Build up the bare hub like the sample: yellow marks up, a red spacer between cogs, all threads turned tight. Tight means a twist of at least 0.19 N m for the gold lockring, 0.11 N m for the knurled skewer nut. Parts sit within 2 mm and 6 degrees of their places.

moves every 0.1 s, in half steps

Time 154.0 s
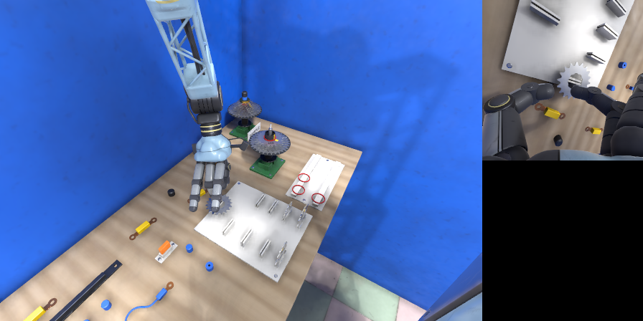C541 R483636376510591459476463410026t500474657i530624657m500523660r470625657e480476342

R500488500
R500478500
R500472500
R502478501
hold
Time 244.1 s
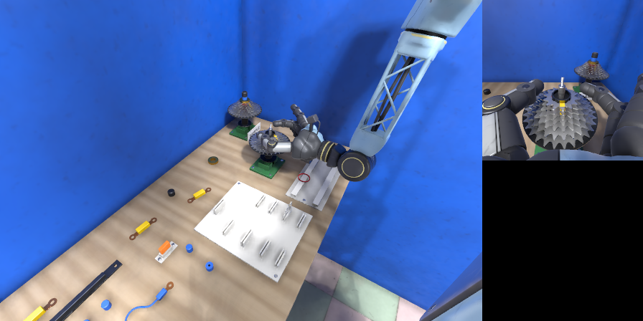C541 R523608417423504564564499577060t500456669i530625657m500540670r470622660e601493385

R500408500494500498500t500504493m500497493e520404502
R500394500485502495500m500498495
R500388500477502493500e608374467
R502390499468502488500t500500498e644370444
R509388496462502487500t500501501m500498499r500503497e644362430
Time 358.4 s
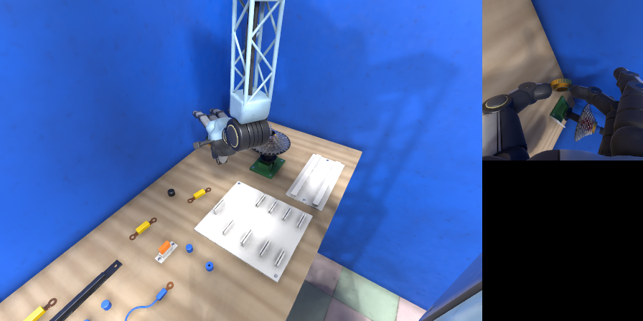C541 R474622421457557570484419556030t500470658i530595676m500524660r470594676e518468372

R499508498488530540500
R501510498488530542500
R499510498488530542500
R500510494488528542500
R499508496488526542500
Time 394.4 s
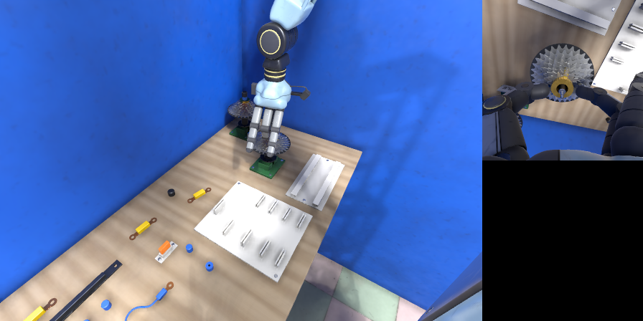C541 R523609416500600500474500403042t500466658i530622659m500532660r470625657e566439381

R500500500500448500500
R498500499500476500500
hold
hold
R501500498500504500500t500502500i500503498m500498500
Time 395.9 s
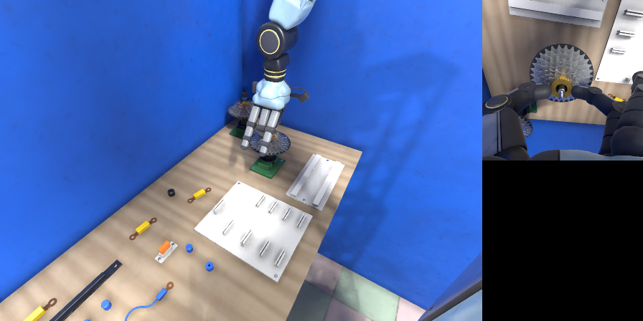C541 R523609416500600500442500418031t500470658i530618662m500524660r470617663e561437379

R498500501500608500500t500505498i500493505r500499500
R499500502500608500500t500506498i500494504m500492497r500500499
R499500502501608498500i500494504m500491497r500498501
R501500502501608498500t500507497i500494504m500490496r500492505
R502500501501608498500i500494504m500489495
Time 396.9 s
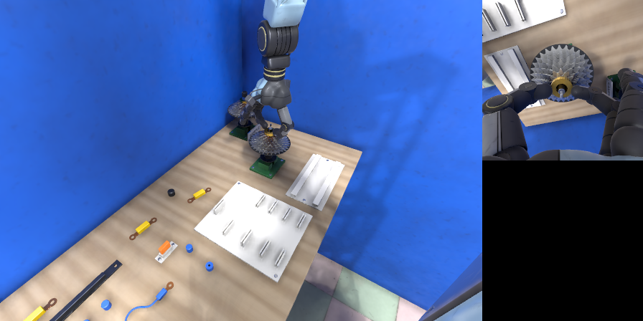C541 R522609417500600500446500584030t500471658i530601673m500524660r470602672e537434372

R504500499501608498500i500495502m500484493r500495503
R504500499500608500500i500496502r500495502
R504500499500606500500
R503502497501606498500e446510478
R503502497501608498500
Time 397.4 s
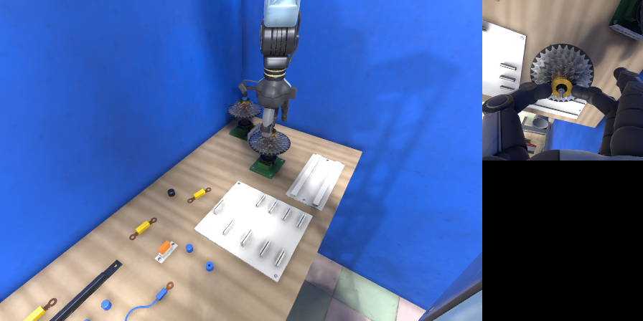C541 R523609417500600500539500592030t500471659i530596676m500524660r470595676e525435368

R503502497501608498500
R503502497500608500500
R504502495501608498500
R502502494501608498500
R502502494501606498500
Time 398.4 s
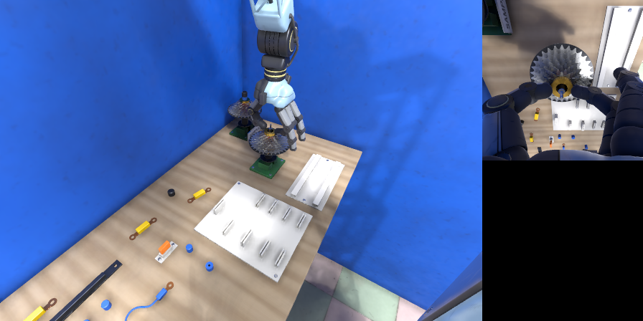C541 R523609416500600500575500434030t500471659i530596676m500524661r470595675e501444355

R499502498501570498500
R499500498501560498500
R499500498500552500500e475518484
R499500498500550500500
R499500498500552500500
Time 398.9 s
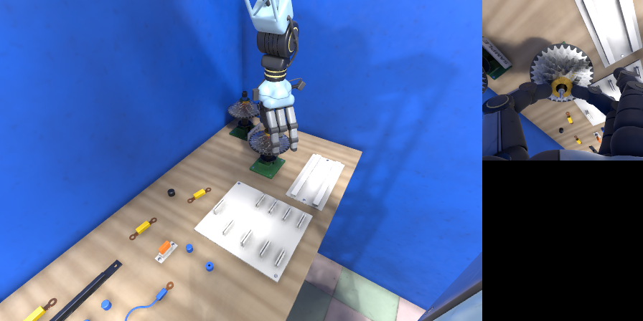C541 R523609416500600500530500405030t500471659i530596676m500524661r470595675e494449351

R499500498500552500500
R498500499500552500500
R500500500500552500500
R500500500500494500500
hold
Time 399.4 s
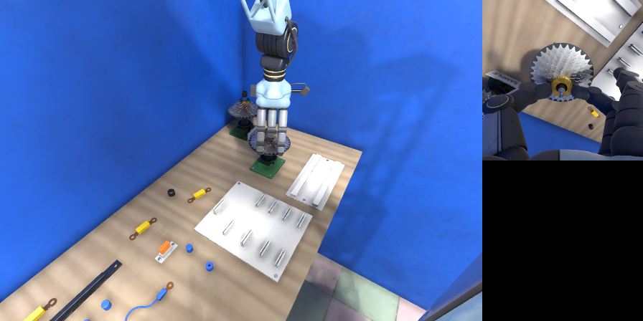C541 R522609416500600500497500400030t500471659i530596676m500524661r470595675e492450349

hold
hold
hold
R500500500500520500500
R500500500500542500500
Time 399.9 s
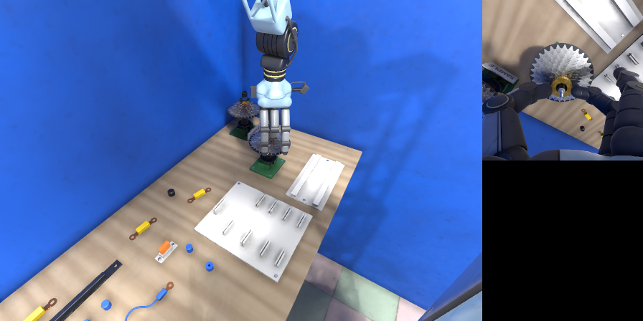C541 R523609416500600500500500400030t500471659i530596676m500524661r470595675e492450350

R498500499500550500500e483518489
R498500499500546500500
R500500500500528500500
R501500498500512500500
hold
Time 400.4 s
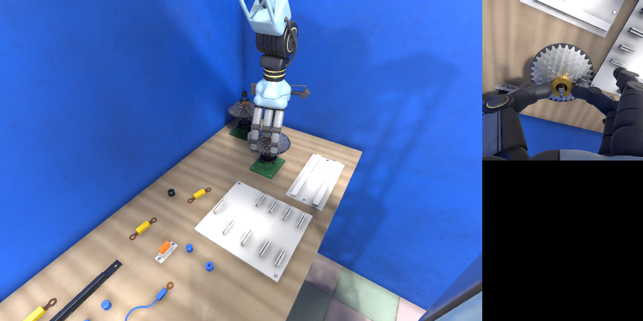C541 R522609416500600500470500405030t500471659i530596676m500524661r470595675e490453348

hold
Rt500508496i500499500m500489495r500499501
Rt500503499m500496499r500500501
Rt500499500i500501500m500501500r500500499
Ri500501500r500500499
Rt500499500m500502500
Rt500498500m500502500r500501500
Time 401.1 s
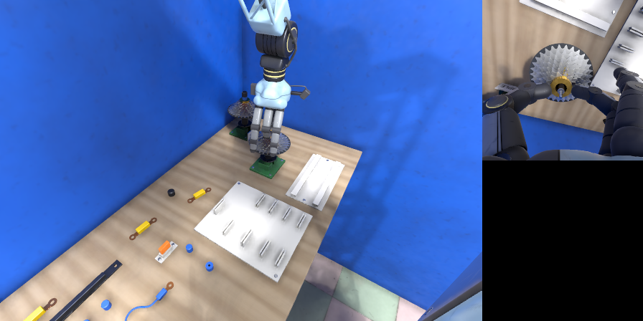C541 R522609416500600500470500405032t500470659i530596676m500525661r470595675e489453348

Rt500496500i500502499m500504500r500502499
Rt500494500i500511494m500507500r500510495
Rt500497499i500517490r500519490
Ri500519488r500517490
Ri500517488m500501499r500517489
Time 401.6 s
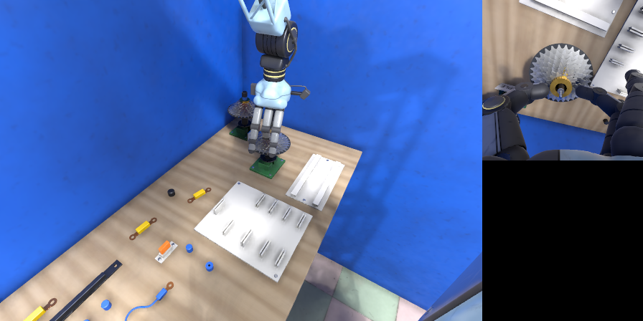C541 R522609416500600500470500405043t500466658i530614666m500532661r470613666e489453348

Rr500512491
Rt500501500i500508494r500509493
Ri500505496
Rr500503498
R500498500t500503500m500498500
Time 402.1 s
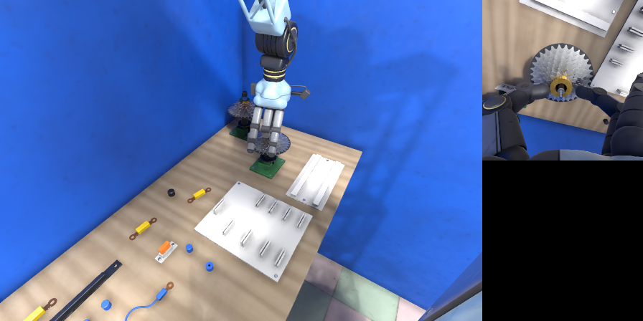C541 R522609416500600500470500405042t500466658i530623659m500532660r470625657e489453348

R501482498t500506500m500495500
R498462493500498500500
R484450468500488500500m500495500
R474454440500476500500t500499500m500499500
R468470430500458500500t500502499i500501499m500495498r500499500
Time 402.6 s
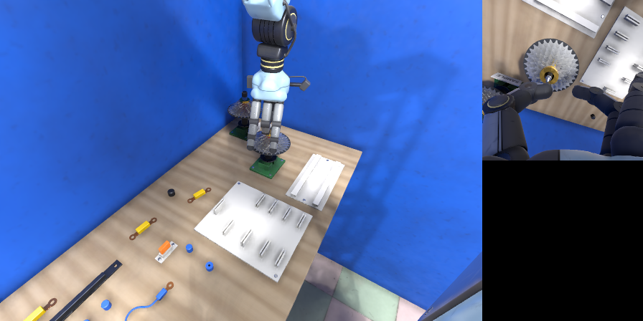C541 R519600408500600501481501402032t500471658i530622660m500526660r470623659e488443342

R470488433498444499500t500501500i500503497m500499500r500502498e491458468
R475500445498436499500t500501499i500503498m500497499r500502498e494470477
R477502451498434499500t500504498i500500499m500493498r500501499
R481502459498434499500t500500499i500503497m500500501r500504496
R484502462498434499500t500501501r500505496
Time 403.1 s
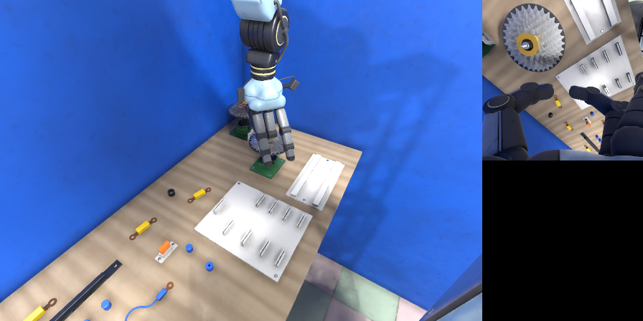C541 R512599395500600500538500408025t500473657i530623658m500521659r470619662e488434337

R485502466500434500500m500504502r500505496
R484502464500434500500t500500501r500505496e515478500
R483502466500434500500e515478500
R484502464498434499500e515480505
R483502466498434501500e519478508
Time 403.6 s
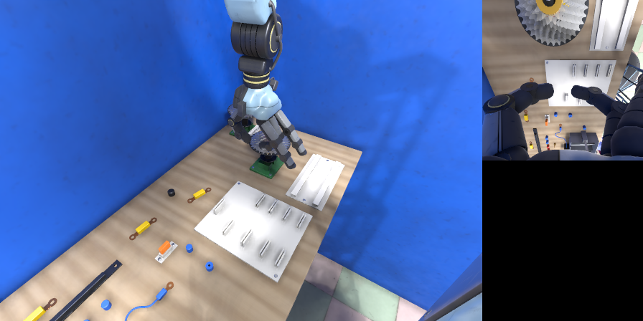C541 R508600385500600500584500445027t500473658i530625657m500524660r470625657e492427338

R485502464498434501500
R486504463500434500500
R483502466500434500500
R483502466500434500500
R484502464498434499500
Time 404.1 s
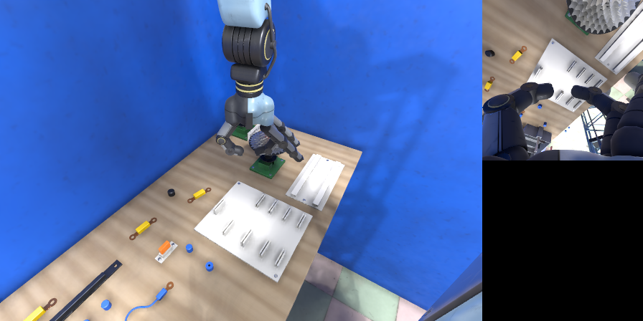C541 R504601376500600500600500503028t500473658i530625657m500524660r470625657e498422340

R484502464498434501500
R484502464499434502500
R485502466500436500500
R485502466500436500500
R482502463498434499500
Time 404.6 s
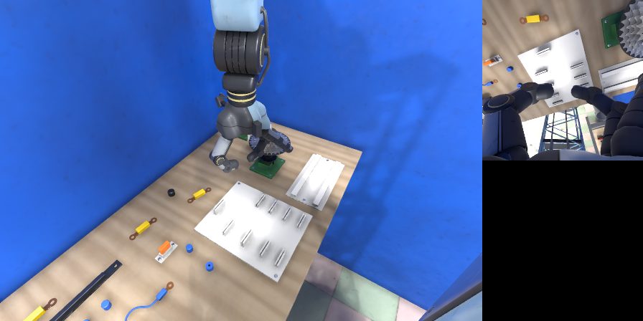C541 R500601367500600500581500558028t500473658i530625657m500524660r470625657e503419343

R483502464498434499500
R485502466499434502500
R484502464499434502500
R485502464500436500500
R485502466500440500500
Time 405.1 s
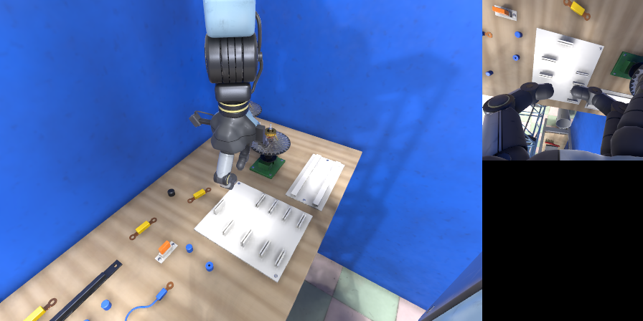C541 R496602358500600500534500594028t500473658i530625657m500524660r470625657e504418343

R488500478500462500500
R497500495500486500500
R502500501
hold
R499500498498496499500
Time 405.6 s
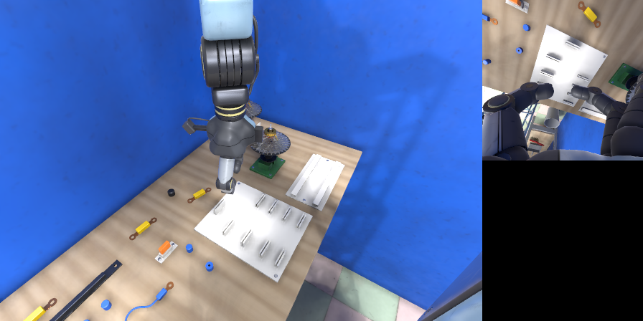C541 R495602356500600500523500597028t500473658i530625657m500524660r470625657e503418342

R491500487498474499500
R485500475500450500500
R483500466500436500500
R484502462500434500500
R484502464500434500500
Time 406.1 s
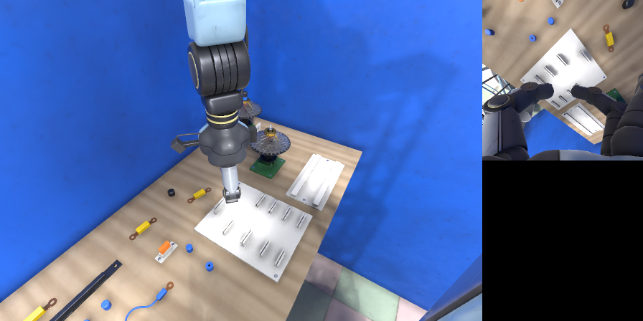C541 R491602349500600500475500597028t500473658i530625657m500524660r470625657e500418340

R484502464499434502500
R483502466499434502500
R485502464500434500500
R484502464500434500500
R482502463500434500500
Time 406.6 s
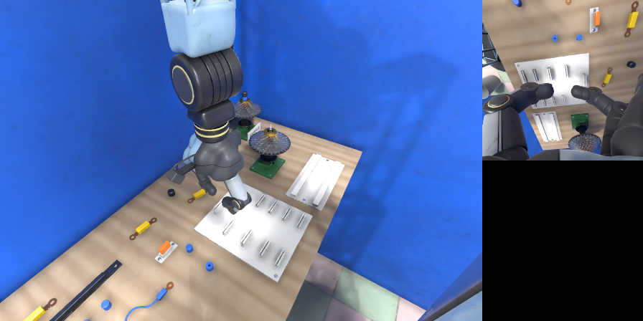C541 R487603340500600500425500566028t500473658i530625657m500524660r470625657e495419335

R483502466500436500500
R485504466500436500500
R485506466500434500500
R485510466500434500500
R485514466500434500500
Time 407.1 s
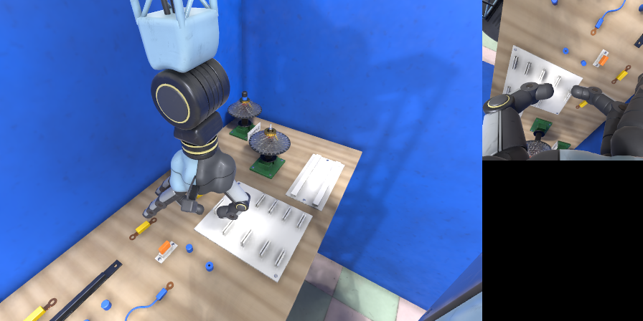C541 R483605331500600500401499512028t500473658i530625657m500524660r470625657e489420327

R486518469500434500500
R488522471500434500500
R489524474500436500500
R490528478500436500500
R491534481500434500500
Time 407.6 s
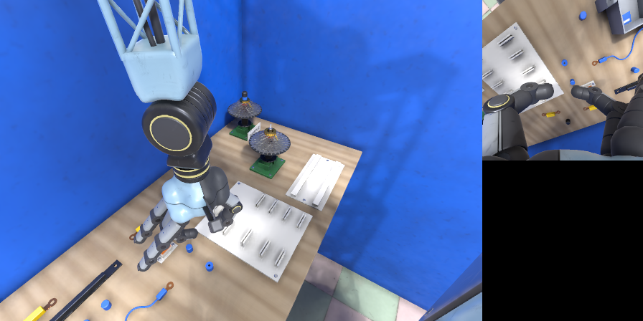C541 R479611324500600500411500454028t500473658i530625657m500524660r470625657e481426321

R494540486500434500500
R495546488500434500500
R496556493500436500500
R499566496500438500500
R502572499500452500500
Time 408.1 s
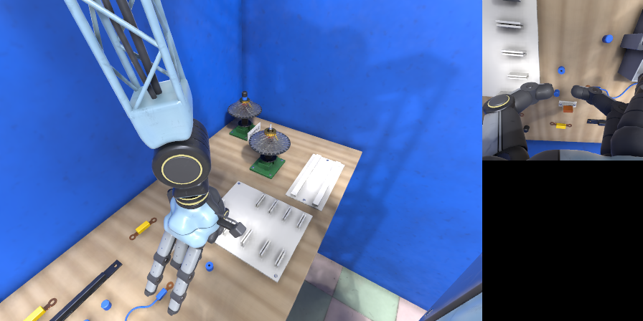C541 R478626322500600499451500413028t500473658i530625657m500524660r470625657e471439315

R501572498500470500500
R500558500502486501500
R500540500
R500518500
hold
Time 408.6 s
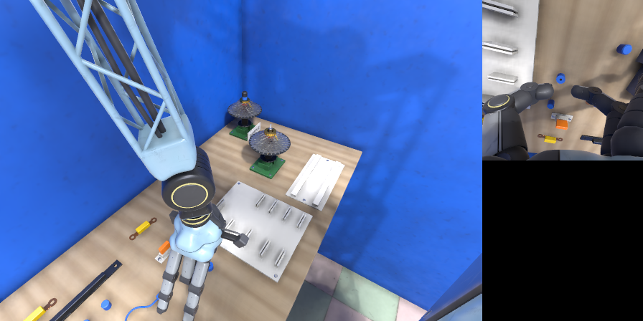C541 R478637322500600500460500408028t500473658i530625657m500524660r470625657e465453312

R502500501
hold
R500502500
R500510500
R500522500
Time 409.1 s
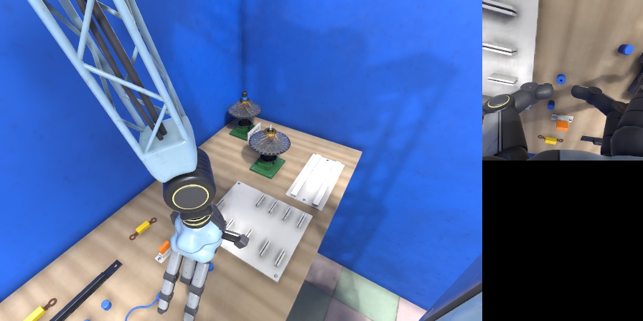C541 R479638322500600500460500408028t500473658i530625657m500524660r470625657e465454312

R500532500
R500536500
R502530501
R500520500
R500510500
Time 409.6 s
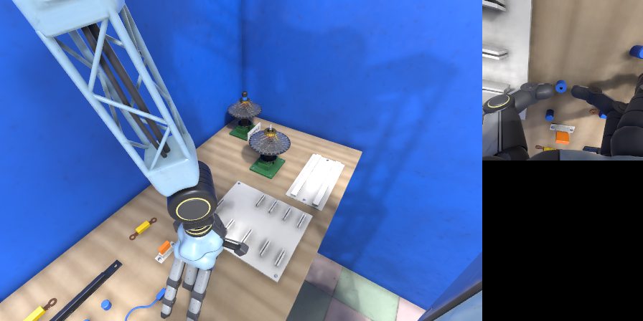C541 R478645322500600500460500408028t500473658i530625657m500524660r470625657e463462311

hold
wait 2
Rt500504500m500496500
R502498501t500506500m500495500
Rm500495500
Rt500504500m500495500
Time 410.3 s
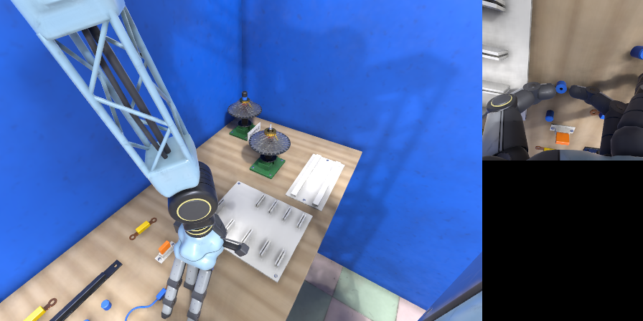C541 R479645322500600500460500408019t500478658i530625657m500520660r470625657e463462311

Rt500503500m500495500
Rt500503500m500495500
Rt500503500m500495500
Rt500499499m500499499
Rt500501499i500497503m500497498r500497502
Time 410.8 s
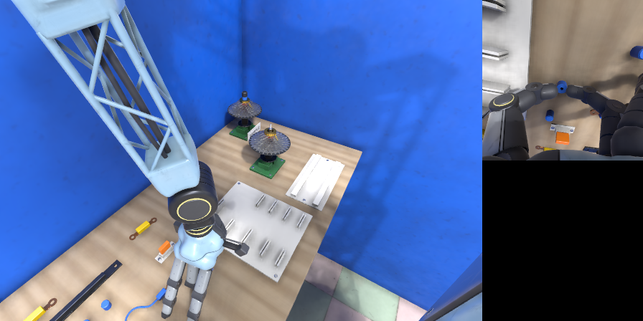C541 R479645322500600500460500408012t500480658i530625657m500516660r470625657e463462311

Rt500502498i500493506m500495497r500493506
Rt500503498r500493506
Ri500492506r500492506
Ri500492506m500495498r500492506
Rt500504498i500492506r500492506
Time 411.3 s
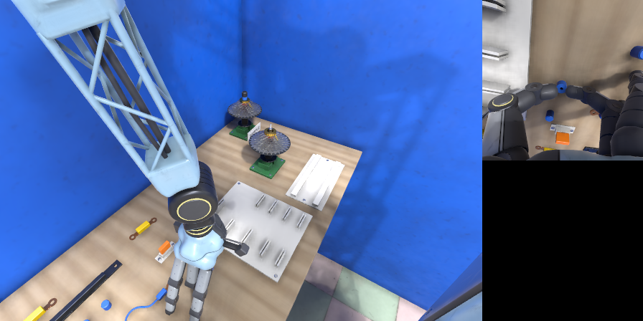C541 R479645322500600500460500408011t500480658i530614665m500515659r470614666e463462311

Ri500492505r500492505
Ri500492505r500492505
Ri500492505r500492505
Ri500492505r500492505
Ri500492505r500492505
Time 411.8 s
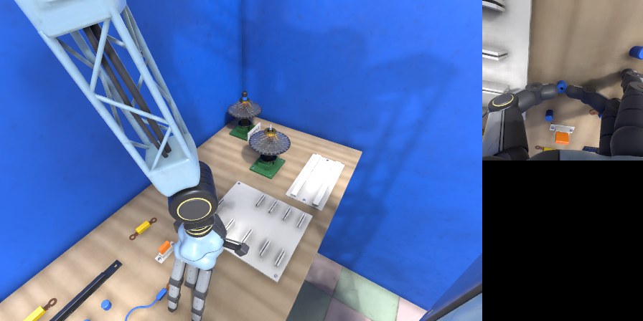C541 R478645322500600500460499408011t500480658i530605672m500515660r470605671e464462312

hold
hold
R503484503i500496502r500496502
R506464508
R513444527
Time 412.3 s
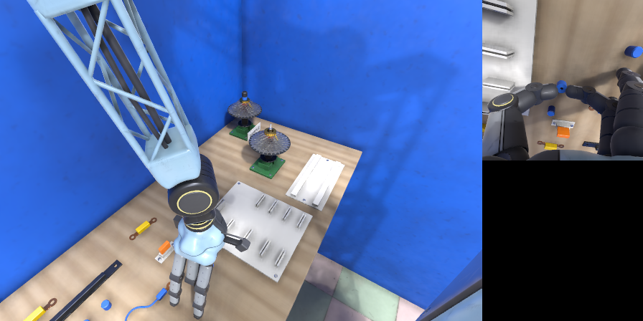C541 R479640323500600500460500408011t500480658i530600675m500515660r470600674e465458313

R521434548500502500500i500498501r500498501
R532436574500506500500
R542446592500508500500
R546452597500510500500
R545456596500512500500
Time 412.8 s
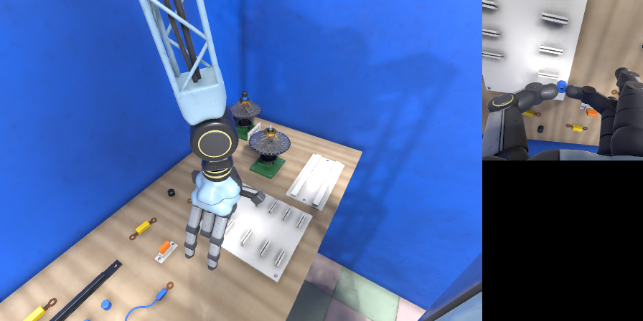C541 R489625343500600500454500411011t500480658i530598675m500515660r470598675e480443331

R542458592500512500500
R540462585498512499500
R536464582498512499500
R536464582500512500500
R538464582500510500500e606470565
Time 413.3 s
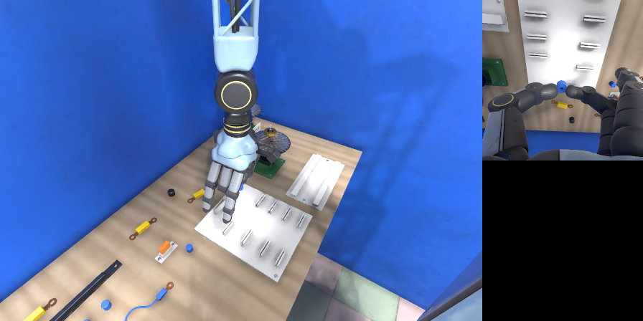C541 R499616365500600500445500416011t500480658i530598675m500515660r470598675e507433355

R539460587500512500500
R543456594500512500500
R547454601500514500500e619474548
R547454601500514500500e617480541
R546456599499514502500e613482533
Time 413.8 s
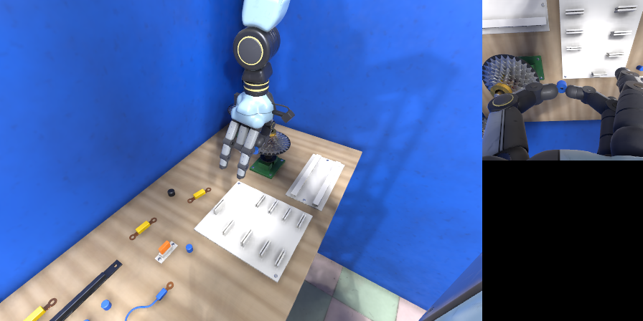C541 R510604390500600500436500423011t500480658i530598675m500515660r470598675e537426368

R546456599500512500500e605488527
R543458596500510500500e591496523
R539466587500508500500
R534480575
R528494560
